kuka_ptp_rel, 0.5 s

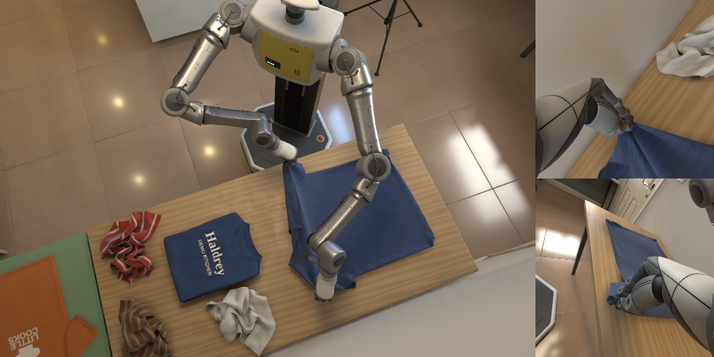R joints 75 26 -99 123 45 -39 31, 376 142 893, 0 0 -100, -12 99 0, 0, tips 17 40 136, 25 55 136, 6 56 136, -11 51 132. L joints 55 49 -58 59 48 -51 49, 827 472 900, 0 0 -100, -94 -33 0, 0, tips 17 -40 135, 24 -54 136, 6 -53 136, -11 -51 132. Torso joints 772. Base. Camera 993 332 2459, -30 -14 -94, -42 91 0

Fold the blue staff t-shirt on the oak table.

R: PTP_REL {A1 -4.92, A2 2.41, A3 -3.75, A4 -1.91, A5 -3.32, A6 3.89, A7 -5.15}
L: PTP_REL {A1 -2.07, A2 -5.84, A3 -0.92, A4 -4.61, A5 -4.91, A6 3.35, A7 3.31}
L: GRIP(0.4)
